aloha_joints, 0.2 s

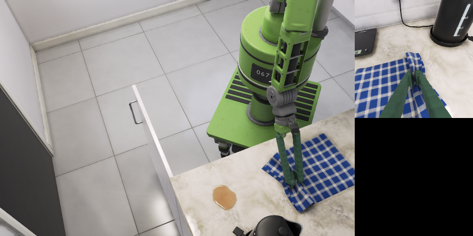R joints -13 43 129 147 30 7, 618 219 939, 47 39 -79, 64 -77 0, 6. Torso joints 103. Camera 1266 141 2095, -52 -30 -80, -41 91 -8
[-0.232, 0.750, 2.244, 2.571, 0.532, 0.129, 0.04, 0.103]

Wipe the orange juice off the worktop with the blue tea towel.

[-0.232, 0.754, 2.243, 2.568, 0.533, 0.132, 0.05, 0.102]
